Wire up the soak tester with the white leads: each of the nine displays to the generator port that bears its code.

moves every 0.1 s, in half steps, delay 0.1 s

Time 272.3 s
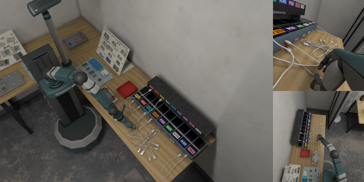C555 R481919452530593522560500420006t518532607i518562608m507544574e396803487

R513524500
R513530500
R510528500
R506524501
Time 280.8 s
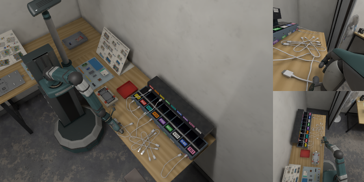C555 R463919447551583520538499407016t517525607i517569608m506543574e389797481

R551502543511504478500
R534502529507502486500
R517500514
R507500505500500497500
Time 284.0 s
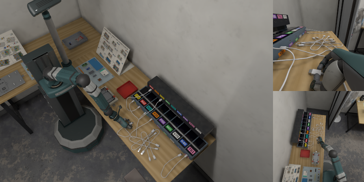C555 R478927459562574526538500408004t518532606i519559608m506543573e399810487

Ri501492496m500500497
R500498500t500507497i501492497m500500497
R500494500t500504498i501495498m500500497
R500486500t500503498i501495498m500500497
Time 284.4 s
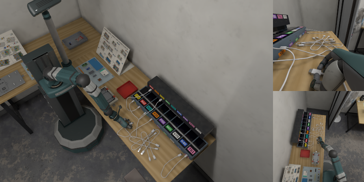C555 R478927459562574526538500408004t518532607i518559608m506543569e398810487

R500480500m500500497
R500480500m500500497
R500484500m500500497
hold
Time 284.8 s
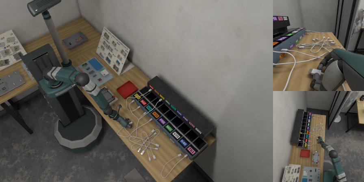C555 R478923459562574526538500408004t518532607i518559608m506543565e398807488

hold
Rm500501499
hold
R500498500t500504498i501494497
R504486505t500506497i501492496
R510470510500498500500
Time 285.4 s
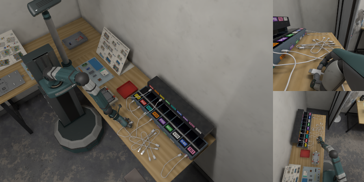C555 R478923459562574526538500408004t518532607i518559608m506544564e397807488

R521444519499496498500m500501499
R531424529502494499500
R546424540502492499500
R559436550502490499500
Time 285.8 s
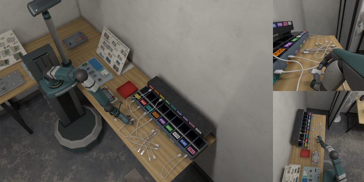C555 R482912462562574527541500409005t518532607i518559608m506545563e396799491

R574456559502488499500t500507496i502491495
R584470568502486499500
R586476574500484497500
R583478577500484497500t500509495i502490494
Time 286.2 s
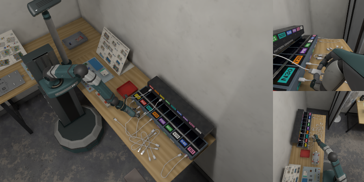C555 R499902476559573534549501413005t518532607i519559608m506545563e399798500

R581480581502486499500t500511495i502488494
R578480583502486499500t500512494i502487493
R574482584500486497500t501514493i502486492
R570484582502488496500t501515491i503484490
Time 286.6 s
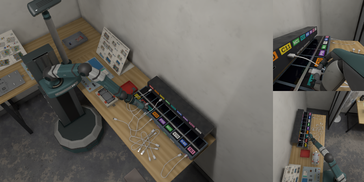C555 R513898491556572540557501418005t518533607i519559608m506545563e402802506

R560490570503490497500
R547496554502492499500t501516491i501484490
R529500533
R515502519499496498500
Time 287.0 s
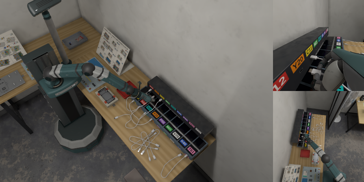C555 R526896505554571545563501422004t518533607i519559609m506545563e406810512

Rt502513493i503487492
Rt501508496i502491495m500500499
hold
hold
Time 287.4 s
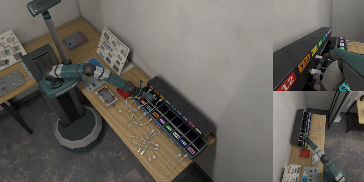C555 R528896508553571545565500424004t519533607i522558609m506545563e407812513

hold
hold
hold
R500500500
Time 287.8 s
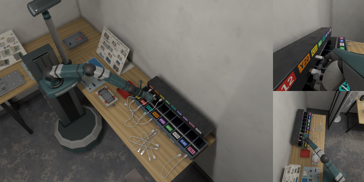C555 R528896508553571545564500424004t518532607i519559609m506545562e407812513

hold
Rt501509495i501490495m500500501
R503500500500498503500
R507500502497498505500t501510495
R508500504497496505500
R507502505497496505500
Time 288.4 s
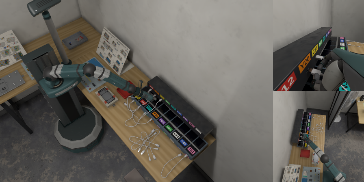C555 R528897508552573545565501424005t519532607i518559609m506545563e407813513

R505500503
R504500502
R503502500
Rt501511494i502489493
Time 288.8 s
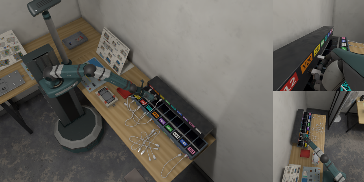C555 R529897509549575545566501425005t518532607i518559609m506545563e407814514

R503498503t502513493i503487492
R501496504t502515492i503485491
R503498503t502517490i503483489
R504502505t502518489i501482488
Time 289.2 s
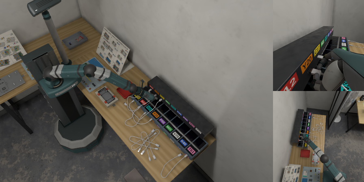C555 R530897509549574545566501425004t518533607i521558609m506545563e407814514

R504500505t503520488i502481487
hold
hold
hold
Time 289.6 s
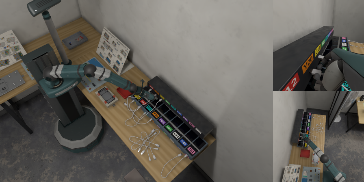C555 R530897509549574545567501425004t517533607i519559609m506545563e407815514

R503500503
R504498505501500502500
R505498506503500503500
R506498508
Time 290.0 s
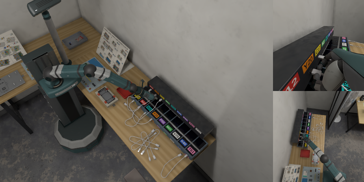C555 R530897509549575545566502425004t518533607i519559609m506545563e407815514

R506498508501500502500
R506498508
hold
R505500509
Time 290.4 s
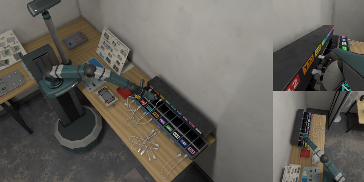C555 R530897510548575546566504425004t517533607i519559609m506545563e407815514

hold
hold
R502498509493494495500
R500498510487490490500
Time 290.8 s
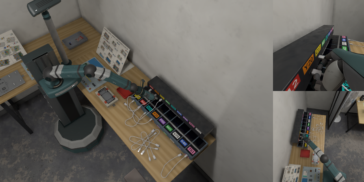C555 R530897510548575546566504425004t517533607i518559609m506545563e407815514

R500498510484488487500
R502500509486490489500
R504500507495496497500
R504502507508504506500
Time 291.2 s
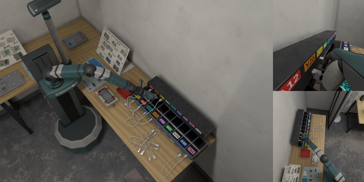C555 R530896510551575542570492430004t519533607i518559609m506545563e407814514

R502500506520512515500
R502498506524516517500
R502498506513508510500
R504498507499498498500
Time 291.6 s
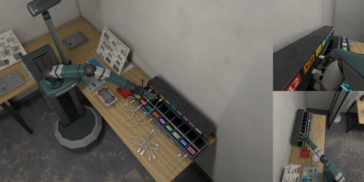C555 R530896510548574546565505424004t518533607i518559608m506545563e407815514

R504500507491492495500
R504500507492492494500
R504500507495496497500
hold
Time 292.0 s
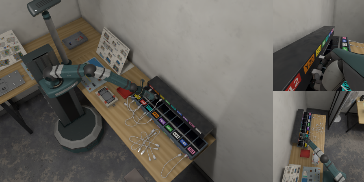C555 R530896510549575545567501426004t519533607i518559609m506545563e407815514

hold
R501500502500500500500
hold
hold
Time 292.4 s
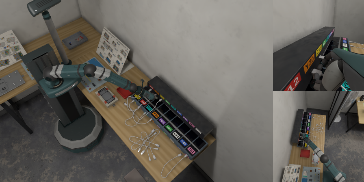C555 R530896510549575545567501426004t519533607i518559609m506545563e407814514

hold
R500500500
hold
hold
hold
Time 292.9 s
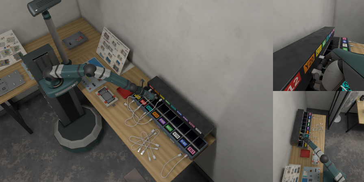C555 R530896510549575545567500426004t519533607i519559609m506545563e407814514

Rt501514492i502486491
Rt500504498i500495498
Rt500498500i499501500
Rt500496501i496503500
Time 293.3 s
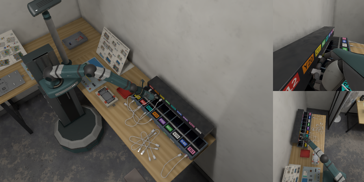C555 R530897509549575545567501426004t519533607i521559609m506545563e407815514

Rt500494501i498506500
Rt499494500i498509499m500499505
Rt499498499i499506499m500499506
Rt499500499i500502499m500500506
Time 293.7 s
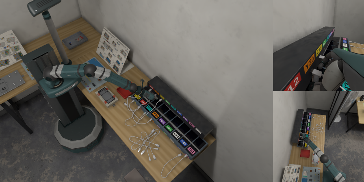C555 R530897510549575545567500426014t518526607i517566608m506544565e407814514

Rm500500506
R498502501i500499500m500499505
R496504501m500499504
R492506496499500498500
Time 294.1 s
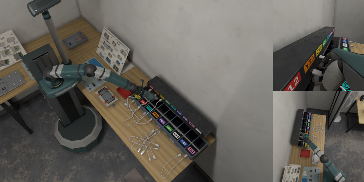C555 R530897510549575545567500426013t518527607i518567608m506543573e407814514

R488506489
R488506489500502500500
R491504492
R496502495
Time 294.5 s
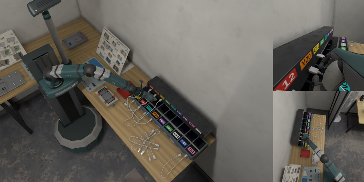C555 R527898508549575544567500426013t518527607i517567608m506543574e407813513

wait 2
Rt500501500i500499500
R500500497t500505500i501495500
hold
R500500497i501495500
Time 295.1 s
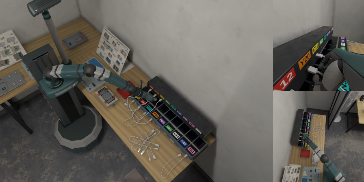C555 R528898508549575544567500425009t518529607i518564608m506543574e407813513

Rt500502500i500495500
Ri500495500
Rt500497500i500495500
Ri501495500
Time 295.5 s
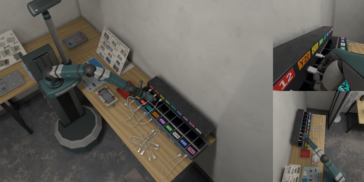C555 R528898508549575544567500425004t518532607i518558608m506543574e407813513

Rt500503498i500497498
Rt501510496i502493495m500500498
Rt501515493i502489492m500500497
Rt501510495i502490493m500500497
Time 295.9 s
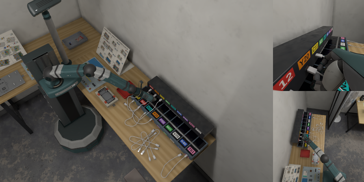C555 R527898508549575544567500425003t518532607i519558608m506543573e407813513

Rt501511494i501487492m500500497
Rt501513493i499485490m500500497
Rt502511494i503487492m500500497
Rt502513493i503486491m500500497
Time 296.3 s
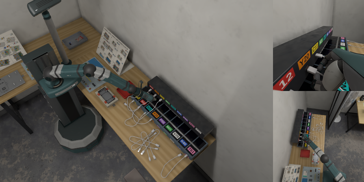C555 R527898508549575544567500425003t517533607i518558608m507544568e407813513

Rt502515491i503484489m500500497
Rt503517490i504483488m500500497
Rt502518489m500500497
Ri503482487m500501498
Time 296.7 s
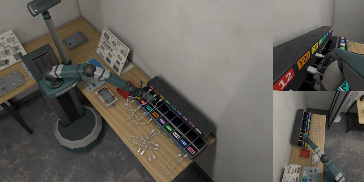C555 R527898508549575544567500425003t518533607i519558608m507544565e407813513

R501498502m500501498
R503496503
R505494506
R508494509
